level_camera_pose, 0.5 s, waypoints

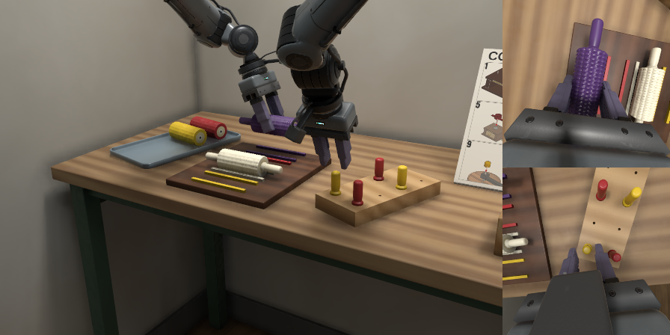R 147 353 975, 22 91 36, 85 0 -53, 31. L 43 366 1267, 33 92 -22, -56 0 -83, 46. Base. Camera 459, -1 35 94, 100 3 0
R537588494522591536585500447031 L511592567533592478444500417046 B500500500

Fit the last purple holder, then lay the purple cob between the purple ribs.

R537588494522590536585501447031 L511603567533592478444500417061
